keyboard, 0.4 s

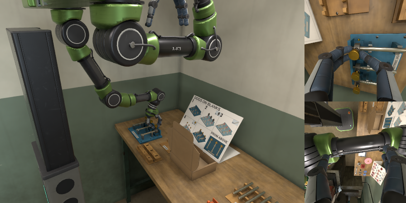R 49 11 684, 0 100 0, 80 0 60, 126, tips 0 -75 146, 12 74 147, -12 74 147. L 23 703 1220, 23 97 8, -91 24 -33, 16, tips 0 17 144, 12 -15 146, -12 -17 146. Base. Camera 1642, 0 39 92, 100 0 0

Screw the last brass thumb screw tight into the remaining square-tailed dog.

L> d1 w3 e50 x16 thumb 0 -4 -2 index 0 4 -2 middle 0 4 -1
